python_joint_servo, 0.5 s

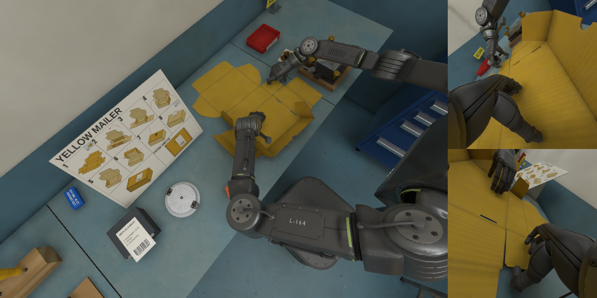R joints 47 29 -49 52 95 -55 -70, 609 -176 7, 7 15 -99, 41 89 17, 30, tips 12 9 91, 13 67 91, 5 37 62, -8 34 55, -18 33 50. L joints 52 34 -76 87 77 -44 -28, 506 53 13, 2 -3 -100, -33 94 -4, 81, tips 13 10 103, 17 -89 104, 3 -89 106, -10 -90 102, -23 -88 86. Torso joints 731. Base. Camera 287 426 800, 29 -24 -93, -69 -73 -3
right.servo_j([0.824, 0.500, -0.858, 0.909, 1.661, -0.965, -1.215])
right.gripper.move(0.030)
right.move_thumb(0.012, 0.009, 0.091)
right.move_index(0.013, 0.067, 0.091)
right.move_middle(0.005, 0.037, 0.062)
right.move_ring(-0.008, 0.034, 0.055)
right.move_little(-0.018, 0.033, 0.050)
left.servo_j([0.906, 0.602, -1.325, 1.518, 1.337, -0.764, -0.490])
left.gripper.move(0.081)
left.move_thumb(0.013, 0.010, 0.103)
left.move_index(0.017, -0.089, 0.104)
left.move_middle(0.003, -0.089, 0.106)
left.move_ring(-0.010, -0.090, 0.102)
left.move_little(-0.023, -0.088, 0.086)
torso.move(0.731)
base.move(0.000, 0.000, 0.000)

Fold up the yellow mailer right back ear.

right.servo_j([0.863, 0.538, -0.910, 1.031, 1.648, -0.958, -1.077])
right.gripper.move(0.016)
right.move_thumb(0.015, 0.013, 0.089)
right.move_index(0.014, 0.068, 0.092)
left.servo_j([0.906, 0.577, -1.340, 1.472, 1.338, -0.783, -0.501])
left.gripper.move(0.071)
left.move_thumb(0.010, 0.006, 0.103)
left.move_middle(0.002, -0.088, 0.107)
torso.move(0.730)
